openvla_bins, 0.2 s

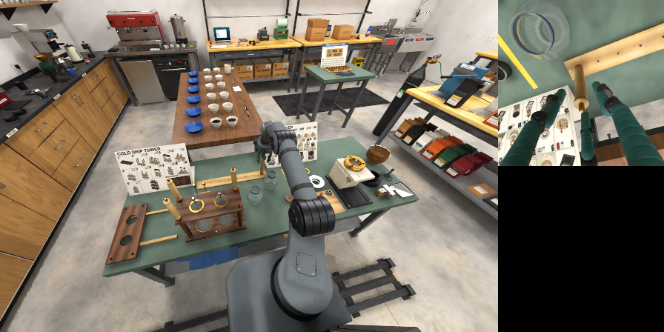R 94 -46 1116, -1 48 88, -82 49 -28, 56. Base. Camera 953, 0 -68 -73

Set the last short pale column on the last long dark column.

128 136 142 128 128 128 112 128 128 128
